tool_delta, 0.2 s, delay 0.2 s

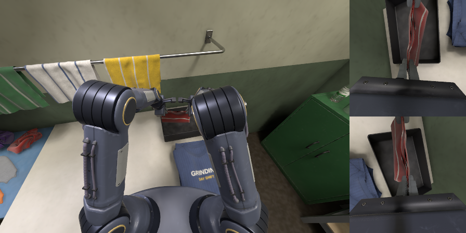R 81 554 526, -22 88 42, 0 -43 90, 4. L -57 553 526, 23 88 42, 0 43 -90, 4. Base. Head 0 49. Camera 1604, 0 75 66, 100 0 0

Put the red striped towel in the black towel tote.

R459520505498504492501 L536490518505495494501 B500500500 E501500
